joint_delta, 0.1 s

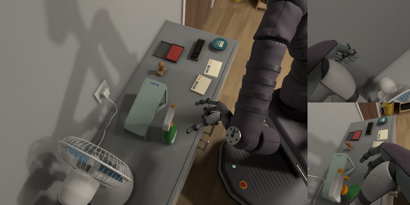R joints -9 27 24 111 107 -95 36, 510 -176 259, 73 -39 -56, -61 -75 -27, 80, tips 15 -23 138, 15 107 141, 7 35 80, -9 32 70, -22 32 62. L joints 88 38 103 139 17 -43 11, 587 185 347, 70 -70 -13, -71 -69 -10, 114, tips 15 24 137, 21 -109 141, 4 -109 140, -13 -110 136, -28 -111 118. Torso joints 521. Camera 689 104 1006, -8 -46 -89, -94 32 -8

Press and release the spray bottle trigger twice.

R519537478482467531507500t500501500i500500500m499500500r500500500l500500500
